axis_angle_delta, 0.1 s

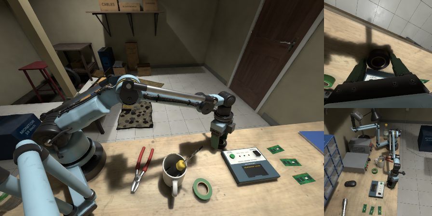R 474 -341 22, -2 -21 -98, 99 -10 0, 69. Camera 61 -380 477, 55 55 -63, 71 -71 0

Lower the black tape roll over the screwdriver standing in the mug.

position: 0.0 0.0 -0.4; rotation: 0.91 0.27 0.31 0.1; gripper: 4.9
